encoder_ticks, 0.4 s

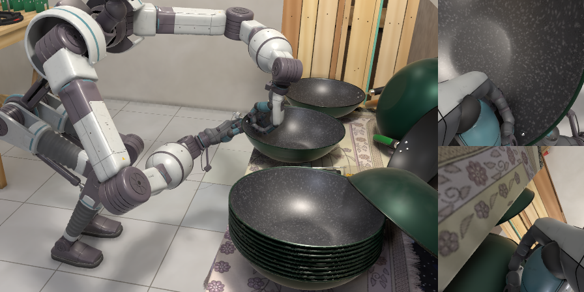R joints 81 29 -90 111 -84 -64 4, 682 88 623, 84 -20 51, 21 98 5, 0, tips 24 46 133, 28 69 135, 9 56 79. L joints 129 32 -95 93 97 -98 50, 688 91 624, -79 22 -57, -57 5 82, 0, tips 24 -52 131, 29 -67 136, 9 -54 90. Torso joints 144. Base. Camera 923 -1478 1347, -20 87 -46, 97 23 2
2971,2378,1026,3316,1087,1325,2095,0,24,46,133,28,69,135,9,56,79,3515,2412,965,3103,3146,929,2621,0,24,-52,131,29,-67,136,9,-54,90,144,0,0,2048

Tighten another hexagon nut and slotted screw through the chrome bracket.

2972,2378,1026,3315,1087,1325,2095,0,25,52,131,28,63,132,9,56,79,3515,2413,965,3106,3147,929,2622,0,21,-43,133,30,-73,136,9,-54,90,144,0,0,2048
